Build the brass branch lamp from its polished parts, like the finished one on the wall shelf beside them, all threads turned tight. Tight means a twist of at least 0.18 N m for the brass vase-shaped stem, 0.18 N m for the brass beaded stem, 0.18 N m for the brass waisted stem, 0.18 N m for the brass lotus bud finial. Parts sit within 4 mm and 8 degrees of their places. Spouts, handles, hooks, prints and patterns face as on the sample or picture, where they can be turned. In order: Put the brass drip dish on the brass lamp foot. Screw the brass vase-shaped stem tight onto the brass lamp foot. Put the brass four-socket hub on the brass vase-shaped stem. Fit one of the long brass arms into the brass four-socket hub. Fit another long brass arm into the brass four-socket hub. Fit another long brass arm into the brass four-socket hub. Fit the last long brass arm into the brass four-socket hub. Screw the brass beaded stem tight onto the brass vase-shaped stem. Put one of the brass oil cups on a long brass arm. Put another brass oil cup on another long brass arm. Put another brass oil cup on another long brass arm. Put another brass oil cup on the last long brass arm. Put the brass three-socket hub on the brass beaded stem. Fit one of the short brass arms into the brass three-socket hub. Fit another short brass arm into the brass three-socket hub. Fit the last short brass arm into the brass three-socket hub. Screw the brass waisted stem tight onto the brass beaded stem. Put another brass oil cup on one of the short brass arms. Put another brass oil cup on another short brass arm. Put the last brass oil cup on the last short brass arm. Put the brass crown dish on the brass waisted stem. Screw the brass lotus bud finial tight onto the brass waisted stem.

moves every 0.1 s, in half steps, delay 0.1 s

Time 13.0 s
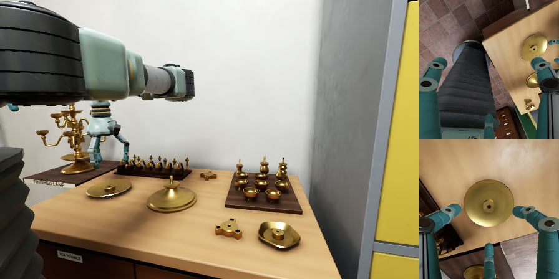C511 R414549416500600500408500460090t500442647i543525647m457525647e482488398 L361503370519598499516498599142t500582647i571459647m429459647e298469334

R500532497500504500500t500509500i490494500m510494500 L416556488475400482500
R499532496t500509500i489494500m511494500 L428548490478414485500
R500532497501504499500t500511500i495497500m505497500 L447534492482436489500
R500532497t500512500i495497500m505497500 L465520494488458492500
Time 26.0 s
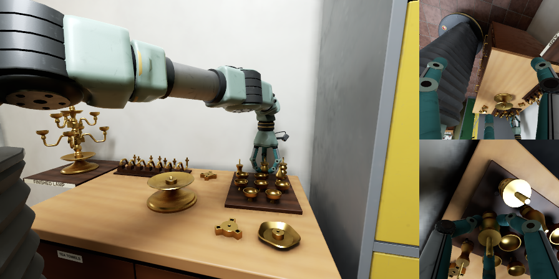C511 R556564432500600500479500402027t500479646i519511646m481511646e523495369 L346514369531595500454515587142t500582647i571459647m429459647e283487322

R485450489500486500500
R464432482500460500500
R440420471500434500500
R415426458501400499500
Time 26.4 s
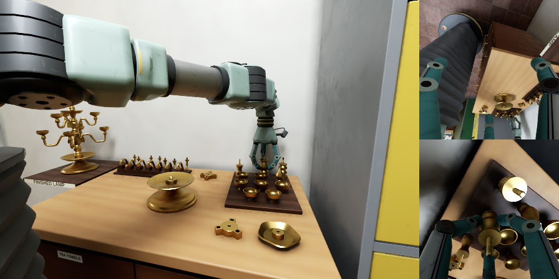C511 R554560431500600500485500401027t500479646i519511646m481511646e526492366 L346514369531595499454515587142t500582647i571459647m429459647e283487322

R397438451501376499500
R383454444500360500500
R376464443499352501500
R372470441499348501500e520492457 Le503500506
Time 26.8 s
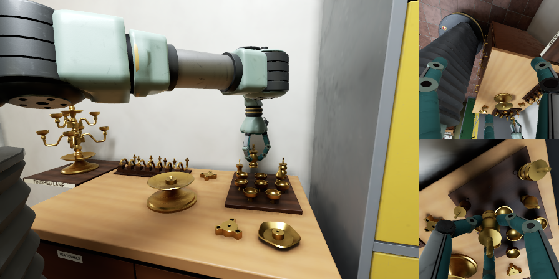C511 R541550426500600501540500408027t500479646i519511646m481511646e534487354 L346514368531595500454515587142t500582647i571459647m429459647e283487322

R372472441499346501500e518494467
R372472441500346503500e512496475
R372472441500346503500e506498486
R372472441500346503500
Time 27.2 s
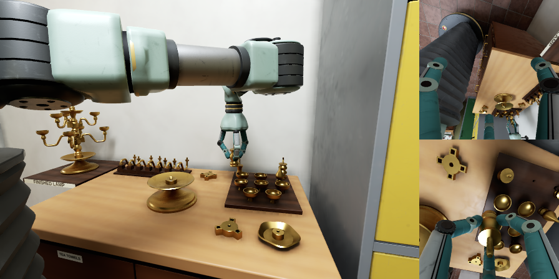C511 R523547417500600500593500463027t500479646i519511646m481511646e537486348 L346514369531595499454516587142t500582647i571459647m429459647e283487322

R372474441499346501500
R373474443500346500500
R373474443500346500500
R373474443499346501500
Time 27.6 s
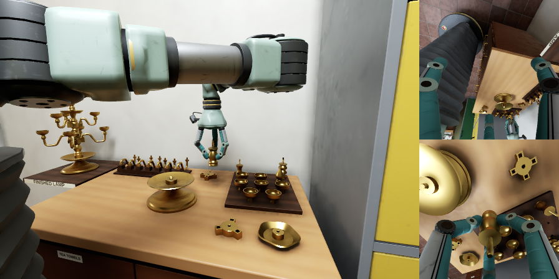C511 R504543409500600500591500540027t500479646i519511646m481511646e537485347 L346514368531595500454515587142t500582647i571459647m429459647e283487322

R375476441499346501500
R383482444499354501500
R393492449499368501500
R417506460500396500500
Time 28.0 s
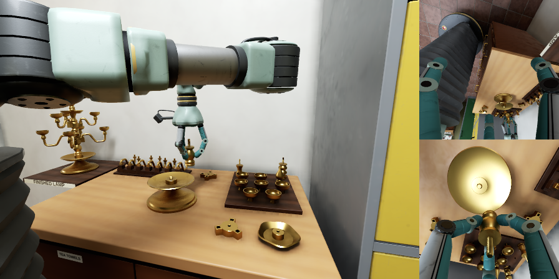C511 R485540401500600500535500594027t500479646i519511646m481511646e535486351 L346514369531595499454515587142t500582647i571459647m429459647e283487322

R439518469500424500500
R464522482500454500500
R481516488
R492508494
